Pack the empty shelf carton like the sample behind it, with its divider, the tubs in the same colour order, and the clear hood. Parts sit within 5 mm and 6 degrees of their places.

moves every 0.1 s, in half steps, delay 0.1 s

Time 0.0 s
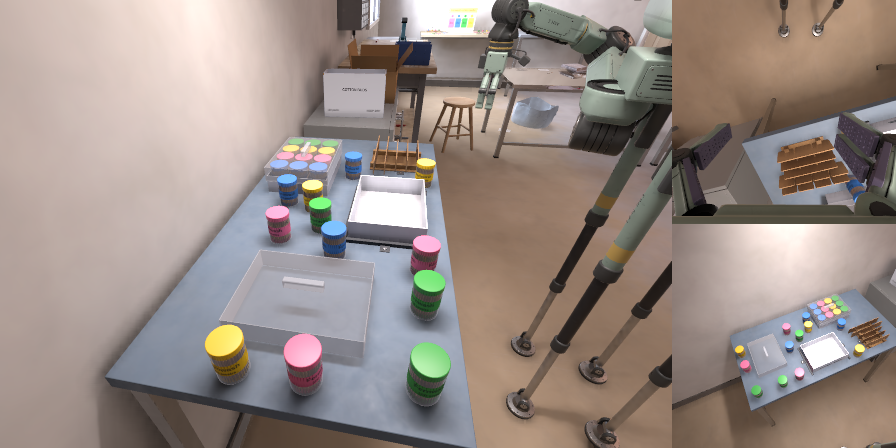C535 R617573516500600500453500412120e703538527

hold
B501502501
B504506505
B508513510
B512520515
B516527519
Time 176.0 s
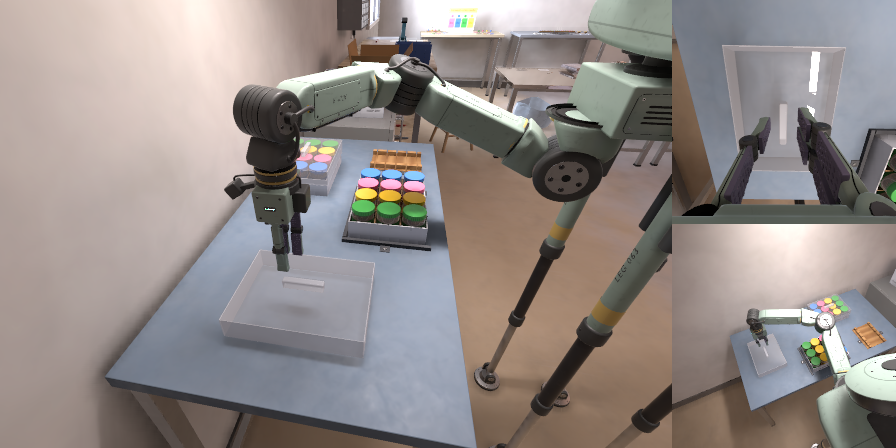C535 R477594362500600500517500598034e535540431

R499500498
hold
hold
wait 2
R508510500
R516520498
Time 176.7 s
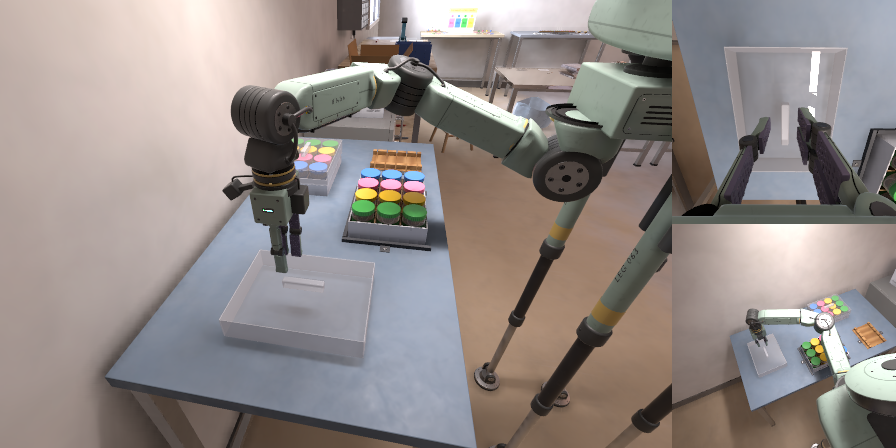C535 R477594362500600500518500598034e535540431

R528538497
R534548497
R527552499
R512546499
R502534499
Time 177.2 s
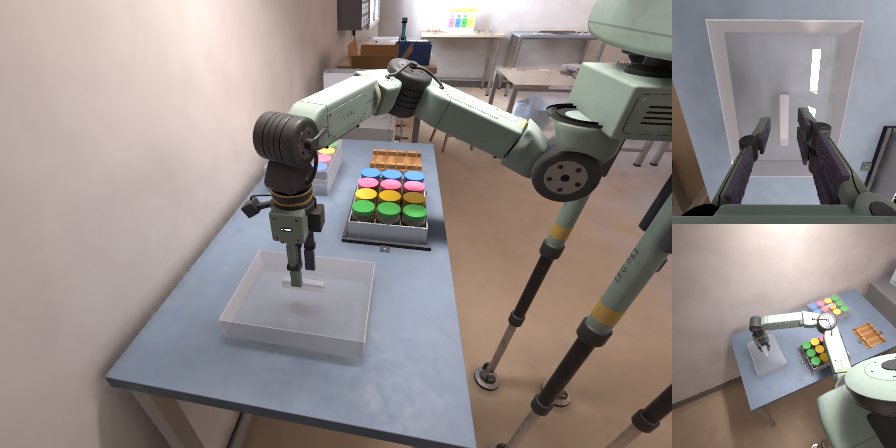C535 R484605361500600500518500598034e536543435

R500524500
R500510500
R500506500
hold
R500500500500500500475
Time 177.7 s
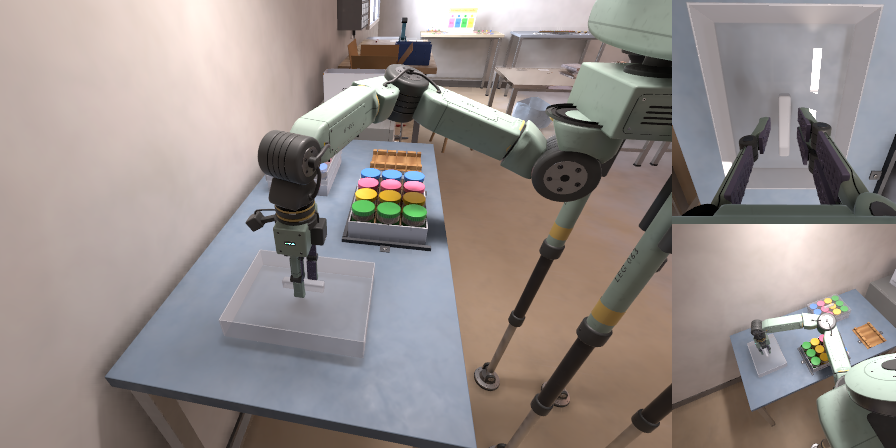C535 R484609361500600500518500598034e535545436

hold
hold
hold
hold
hold
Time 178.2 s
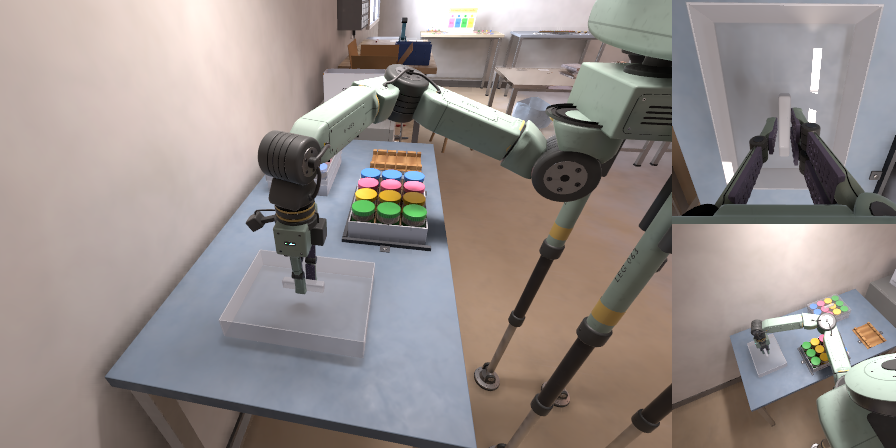C535 R484609361500600500518500598014e535545436

hold
R500500500500500500495
hold
hold
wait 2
R500484500
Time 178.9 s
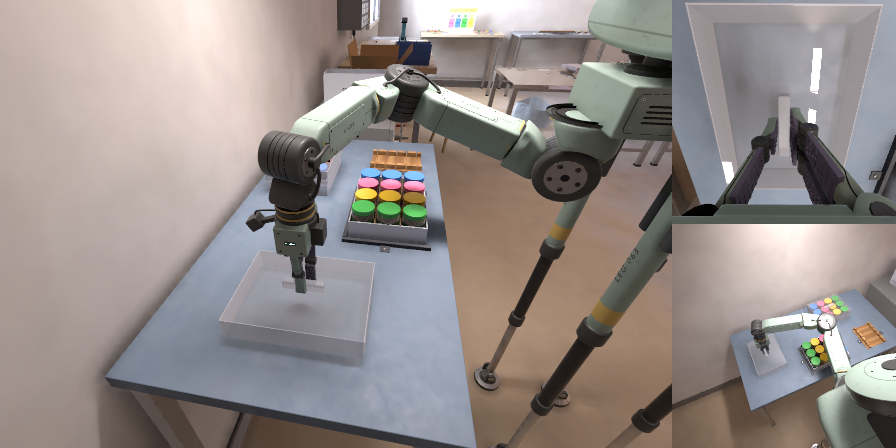C535 R484609361500600500518500598013e535545436

R500464500
R500432500
R500410500
R500404500500496500500
R503414503500490500500
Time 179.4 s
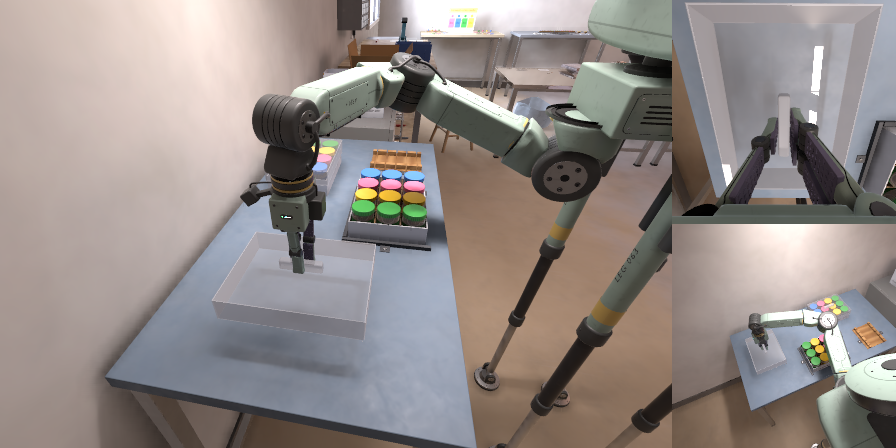C535 R484592361500600500517500599013e537537434

R513440519500480500500
R527466538500472500500
R535490553500466500500
R540498558501464498500
R543502561501462498500
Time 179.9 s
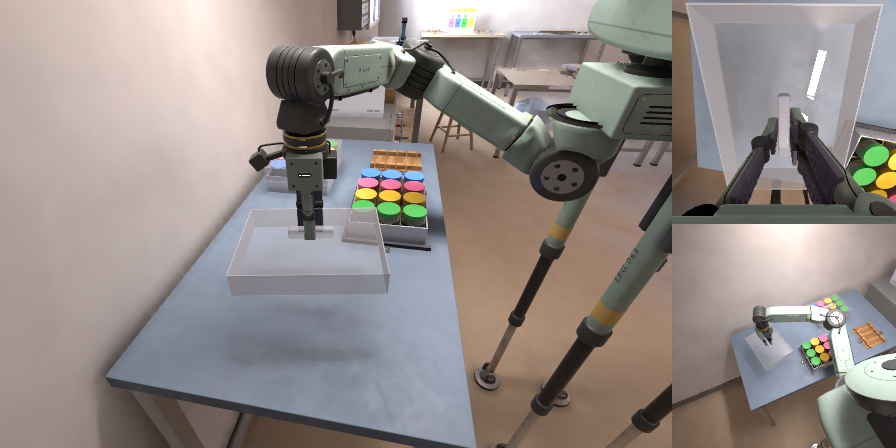C535 R491583371499600500492500600013e544534444

R543502561501462498500
R544502563500462500500
R543502561500462500500e536524563
R541502561499462498500e536526559
R541502561501460498500
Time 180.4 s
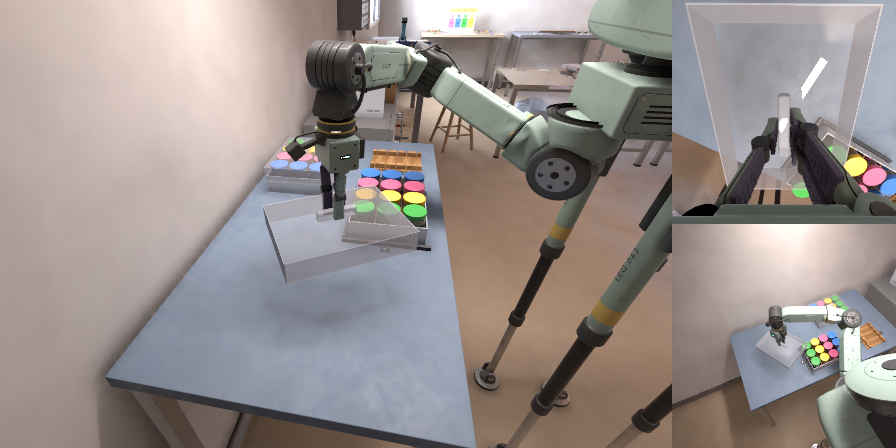C535 R503584389499600500455500589013e553539460

R543502561501462498500
R543502561502462499500
R543502561499462498500
R543502561499462498500
R541500561501462498500e561502542
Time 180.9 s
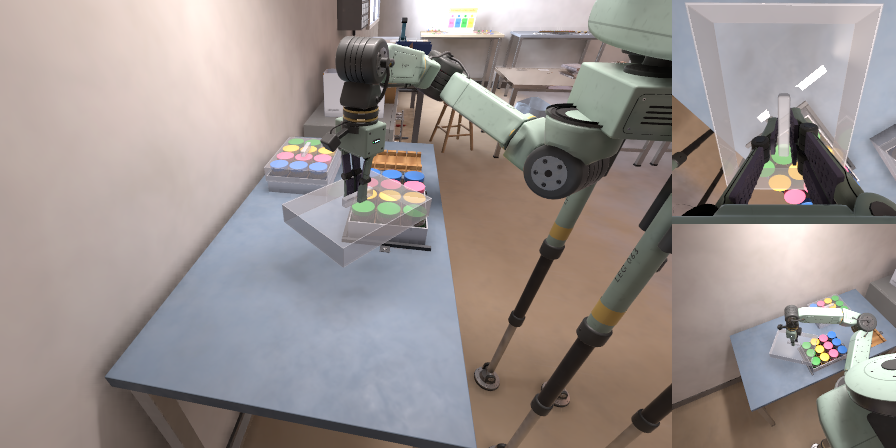C535 R513584403500600499430500571013e566545473

R543502561502462499500e569496542
R543500561500462500500e570498537
R543502561500462500500e573498534
R542502563501462498500e570504531
R541500559501462498500e571500526
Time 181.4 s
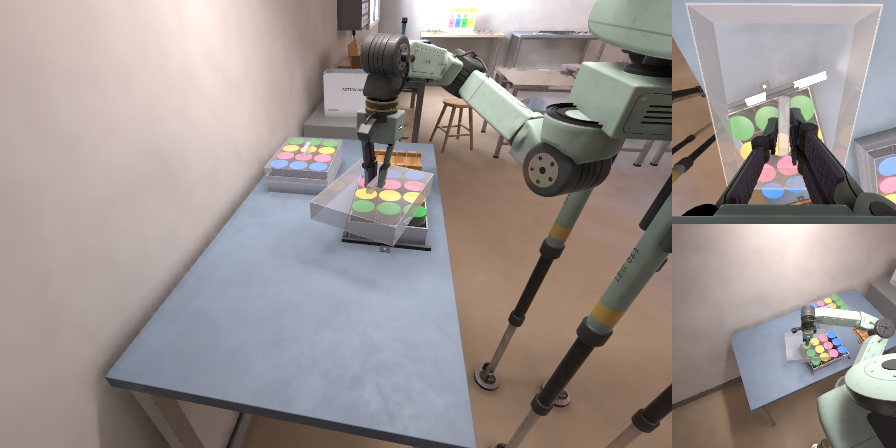C535 R524585419499600500410500544013e584545483

R540500558500464500500e575500523
R536500550500468500500e565506520
R529502538500476500500e547508512
R517502526501484498500e533498506
R510500514501490498500e523486500
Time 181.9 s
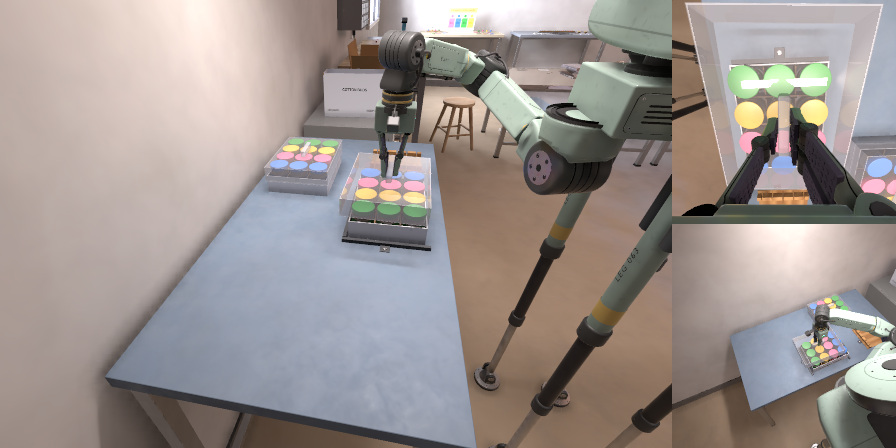C535 R533585430500600500402500519013e599546487

R504500507e516482498
R501498502e510486497
hold
hold
hold
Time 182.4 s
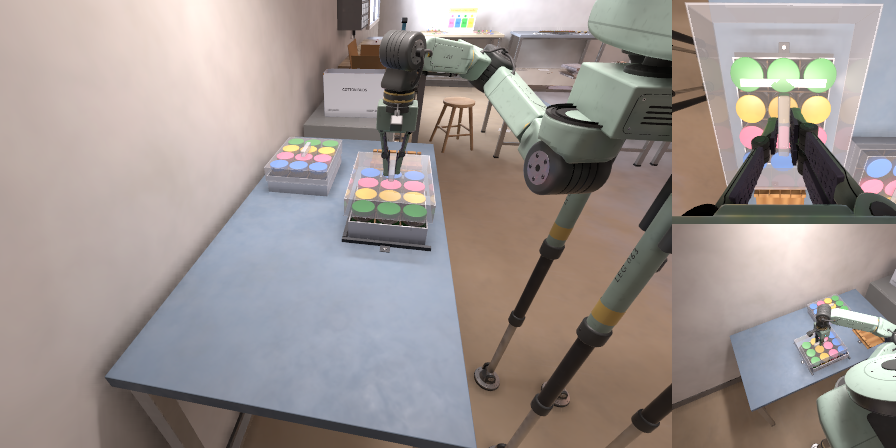C535 R533585431500600500402500517013e602543487

R500500500
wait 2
R504502515
R507506533
R509514543
R509524541
R507536525
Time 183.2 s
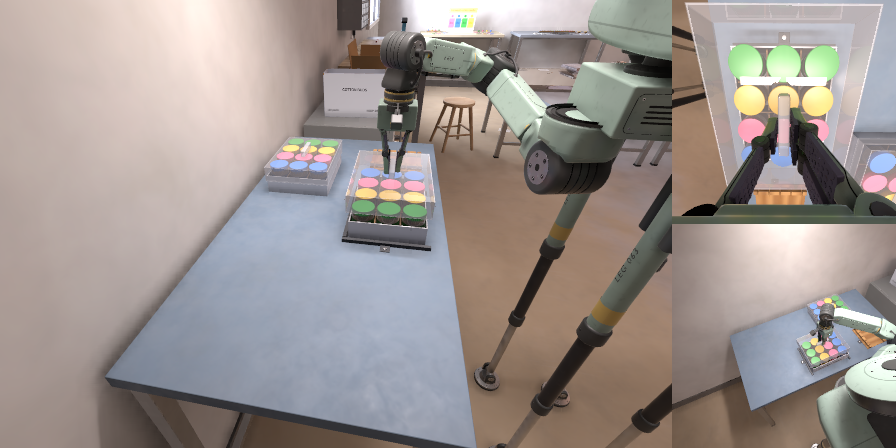C535 R535587438500600500402500518013e607547489

R503544510
R500542500
R500536500
R500530500
R500524500
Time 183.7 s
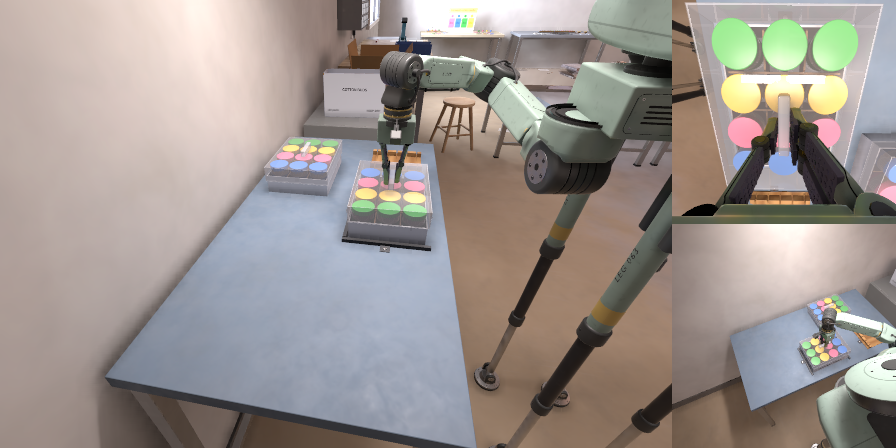C535 R535597440500600500402500517013e608552490

R500516500
R500510500
hold
hold
R500504500500500500521
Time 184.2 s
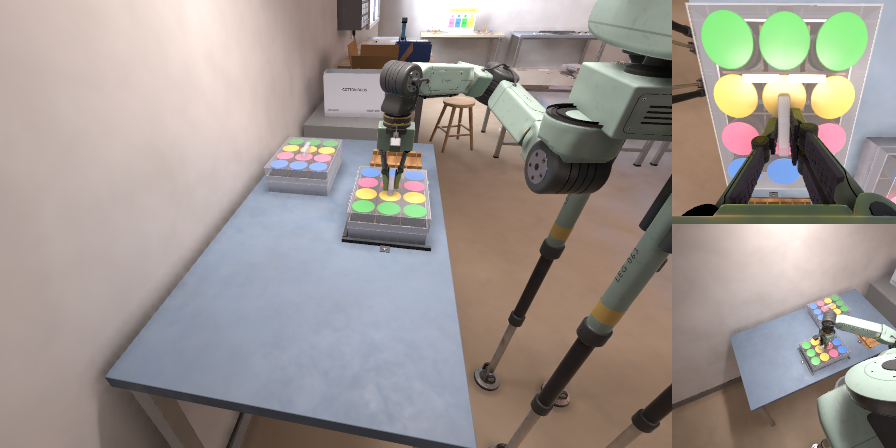C535 R535600440500600500402500517013e609554490

hold
R500502500
hold
hold
hold
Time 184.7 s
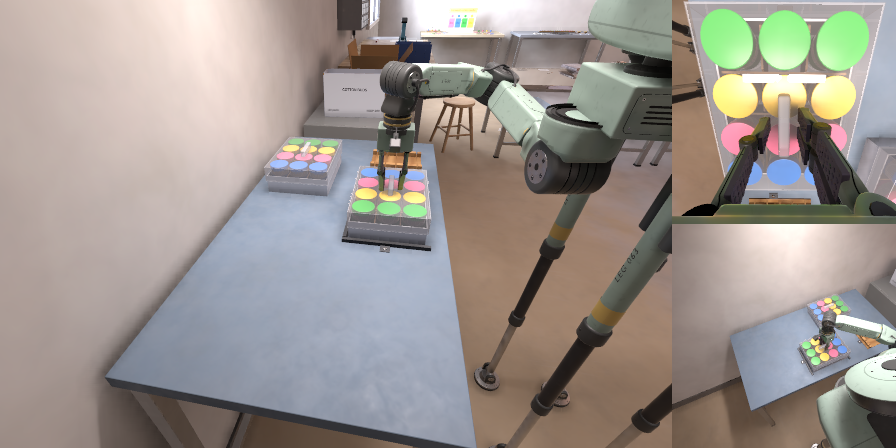C535 R535600440500600500402500517034e609554490

R500492500
R500478500
R500454500
R500428500
R500420500
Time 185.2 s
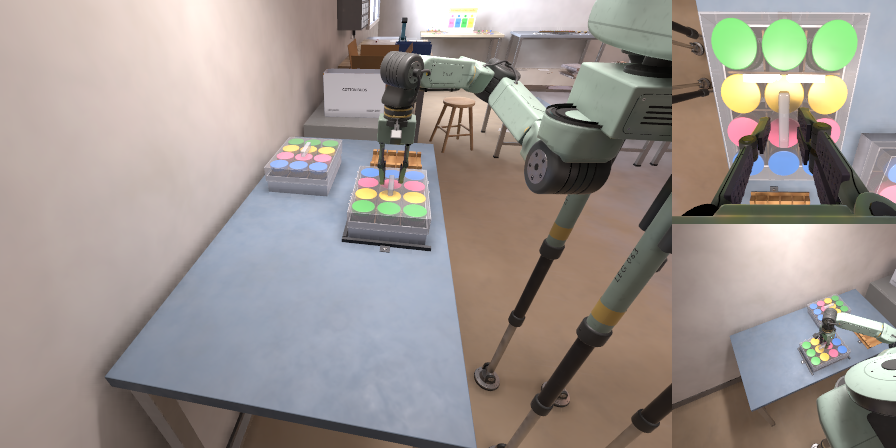C535 R535591440500600500402500518035e608550489

R500426500
R500444500
R500464500
R499480498
R500490500
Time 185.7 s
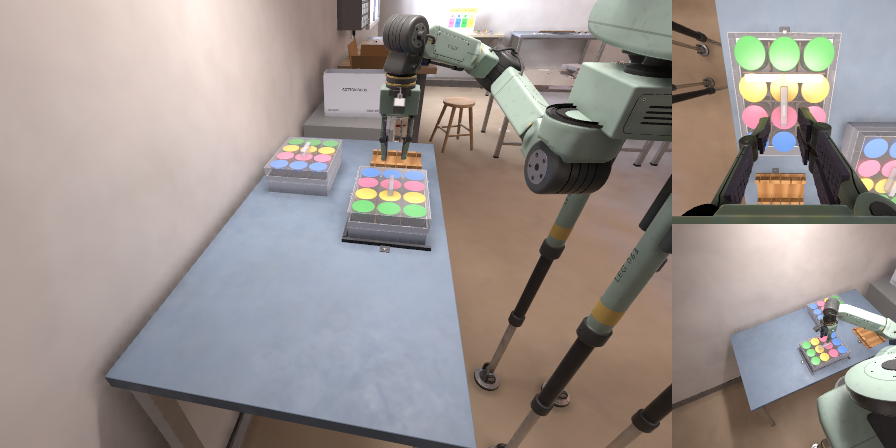C535 R535578440500600500402500517035e607543487

hold
hold
hold
hold
hold
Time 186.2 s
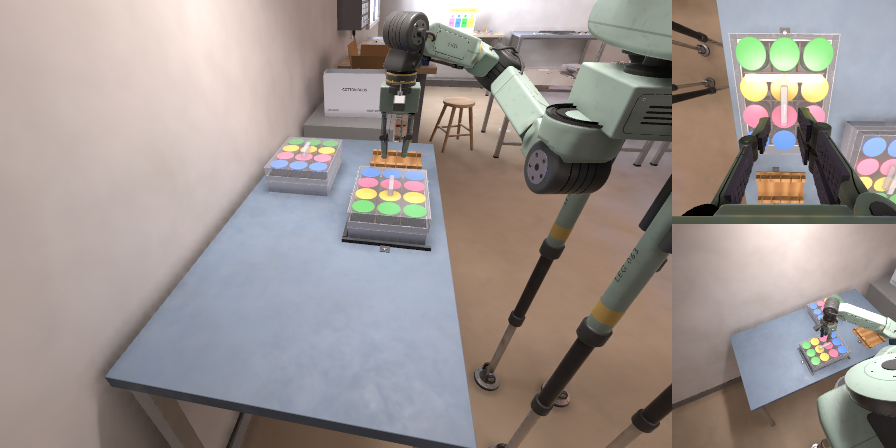C535 R535578440500600500402500517035e607543487

hold
hold
hold
hold
hold
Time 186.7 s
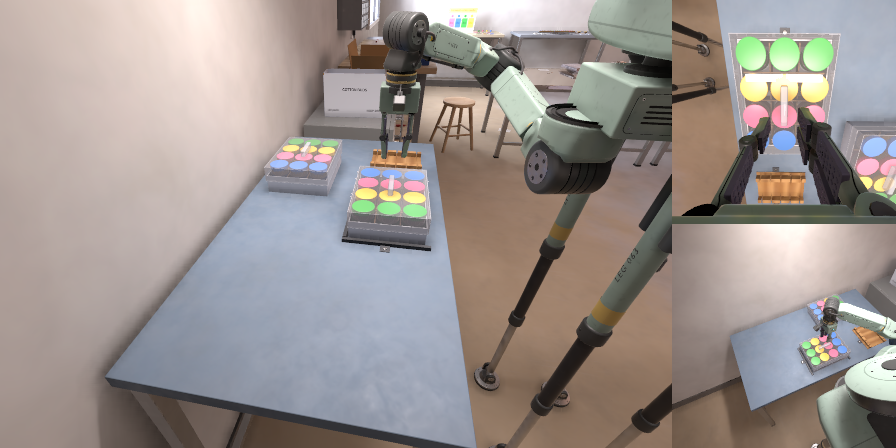C535 R535578440500600500402500517035e607543487

done
